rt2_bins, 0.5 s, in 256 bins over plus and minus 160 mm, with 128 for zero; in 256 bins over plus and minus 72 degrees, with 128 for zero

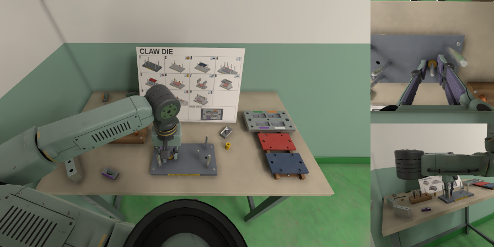R 528 55 36, 0 0 -100, 0 100 0, 24. Base. Head 0 49. Camera 234 0 545, 66 0 -76, 0 -100 0

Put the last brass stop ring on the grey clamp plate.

0 128 128 144 128 128 128 187 128 128 128 128 128
